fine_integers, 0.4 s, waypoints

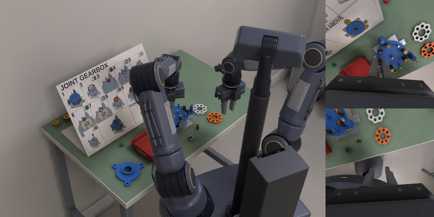R 334 -147 132, 0 0 -100, 19 -98 0, 30. L 458 48 98, 0 0 -100, -27 -96 0, 11. Base. Camera -775 595 1282, 69 -29 -66, -39 -92 0
33388,-14710,13181,31267,2961,-35,2984,45766,4782,9814,-31085,4341,0,1071,0,0,0

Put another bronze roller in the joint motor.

33395,-14714,13180,31267,2961,-40,2984,45767,4792,8458,-31087,4342,-8,0,0,-5,-4
